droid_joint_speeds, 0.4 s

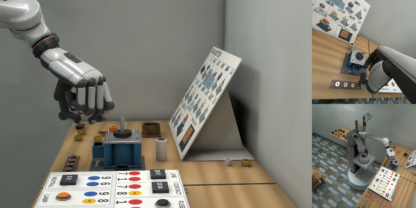R joints -28 -25 129 -47 60 40, 456 126 112, 1 1 -100, 97 -25 1, 7, tips 25 46 154, 25 87 156, 9 61 105, -14 57 93, -30 55 84. Torso joints 302. Base. Camera 672 -1045 390, -4 98 -19, 100 4 0

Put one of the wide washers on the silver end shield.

[-0.32, 0.07, 0.23, -0.49, 0.40, 1.05, 0.95, 0.000, 0.000, 0.000, 0.000, 0.000, 0.000, 0.000, 0.000, 0.000, 0.000, 0.000, 0.000, 0.000, 0.000, 0.000, 0.000, 0.000, 0.000, 0.000]
